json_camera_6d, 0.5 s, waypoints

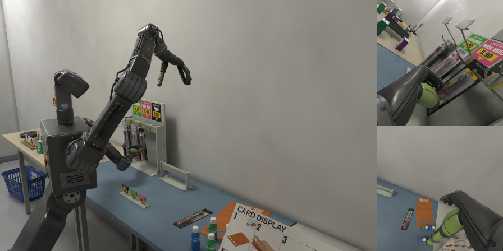R -64 -176 1488, 1 97 25, 89 -12 43, 96, tips 15 -12 123, 21 106 124, 4 106 125, -13 107 122, -28 104 102. L -297 139 2239, 73 -20 65, 68 24 -69, 16, tips 15 -28 124, 21 -59 126, 4 -59 125, -13 -55 122, -28 -55 110. Base. Camera 863, -1 -97 -26
{"right": {"position": [-0.064, -0.176, 1.488], "rotation": [-0.448, -0.225, 0.865, 0.894, -0.120, 0.431], "gripper": 0.096, "thumb": [0.015, -0.012, 0.123], "index": [0.021, 0.106, 0.124], "middle": [0.004, 0.106, 0.125], "ring": [-0.013, 0.107, 0.122], "little": [-0.028, 0.104, 0.102]}, "left": {"position": [-0.297, 0.139, 2.239], "rotation": [0.016, -0.949, -0.316, 0.679, 0.242, -0.693], "gripper": 0.016, "thumb": [0.015, -0.028, 0.124], "index": [0.021, -0.059, 0.126], "middle": [0.004, -0.059, 0.125], "ring": [-0.013, -0.055, 0.122], "little": [-0.028, -0.055, 0.110]}, "base": [0.000, 0.000, 0.000]}

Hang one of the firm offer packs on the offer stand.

{"right": {"position": [-0.064, -0.176, 1.488], "rotation": [-0.448, -0.226, 0.865, 0.894, -0.120, 0.431], "gripper": 0.096, "thumb": [0.015, -0.012, 0.123], "index": [0.021, 0.106, 0.124], "middle": [0.004, 0.106, 0.125], "ring": [-0.013, 0.107, 0.122], "little": [-0.028, 0.104, 0.102]}, "left": {"position": [-0.290, 0.134, 2.234], "rotation": [0.026, -0.962, -0.271, 0.698, 0.212, -0.684], "gripper": 0.001, "thumb": [0.015, -0.033, 0.124], "index": [0.021, -0.056, 0.125], "middle": [0.003, -0.058, 0.125], "ring": [-0.013, -0.054, 0.122], "little": [-0.028, -0.055, 0.110]}, "base": [0.000, 0.000, 0.000]}
